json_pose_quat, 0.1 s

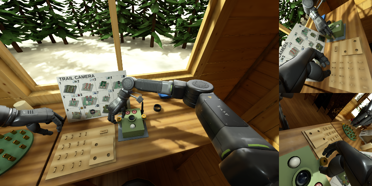R 441 23 87, 0 -1 -100, -45 89 0, 35, tips 15 22 125, 24 72 125, 7 72 125, -10 40 66, -22 39 60. L 379 290 172, 0 1 -100, -51 86 0, 13, tips 15 -33 125, 24 -61 126, 7 -61 126, -10 -41 66, -22 -39 59. Base. Camera 96 -18 564, 74 -17 -65, -22 -98 1
{"right": {"position": [0.441, 0.023, 0.087], "rotation": [0.002, 0.229, -0.973, 0.002], "gripper": 0.035, "thumb": [0.015, 0.022, 0.125], "index": [0.024, 0.072, 0.125], "middle": [0.007, 0.072, 0.125], "ring": [-0.010, 0.040, 0.066], "little": [-0.022, 0.039, 0.060]}, "left": {"position": [0.379, 0.290, 0.172], "rotation": [0.000, -0.262, 0.965, 0.003], "gripper": 0.013, "thumb": [0.015, -0.033, 0.125], "index": [0.024, -0.061, 0.126], "middle": [0.007, -0.061, 0.126], "ring": [-0.010, -0.041, 0.066], "little": [-0.022, -0.039, 0.059]}, "base": [0.000, 0.000, 0.000]}

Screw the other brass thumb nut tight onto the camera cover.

{"right": {"position": [0.440, 0.023, 0.086], "rotation": [0.001, 0.466, -0.885, 0.001], "gripper": 0.034, "little": [-0.021, 0.039, 0.059]}, "left": {"gripper": 0.012, "little": [-0.021, -0.039, 0.059]}}
